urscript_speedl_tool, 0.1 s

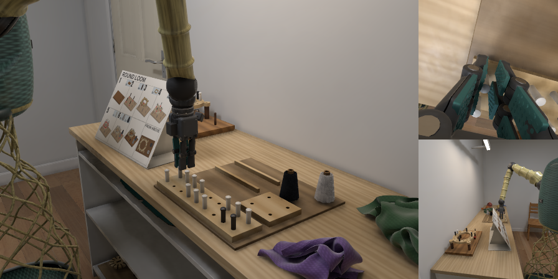R -79 449 1102, 0 100 1, 56 1 -83, 13. Base. Camera 521, 0 33 95, 100 1 0

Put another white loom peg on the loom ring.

speedl(in_tool([0.013, -0.014, -0.092, -0.03, -0.03, -0.04]), a=5)
rq_move(239)
set_base([0.000, 0.000, 0.00])
